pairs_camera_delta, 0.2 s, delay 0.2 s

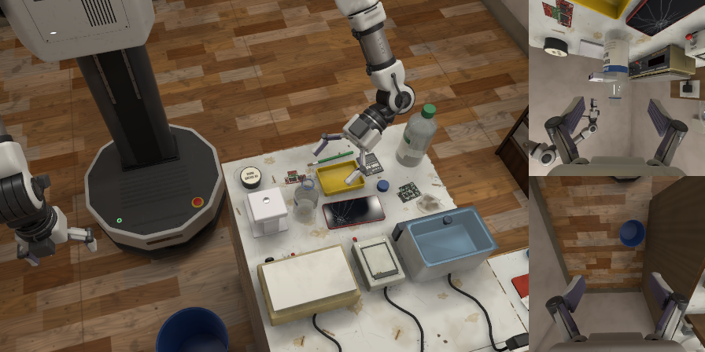R -386 150 891, 1 54 84, 97 -22 13, 96. L 150 -17 1058, -67 74 9, 64 64 -42, 96. Camera 1825, -1 -54 -84

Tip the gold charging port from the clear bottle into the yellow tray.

R: rotation rx=+0.0 ry=+0.1 rz=+0.0 | L: position x=-18 y=+20 z=+7 grip=-10
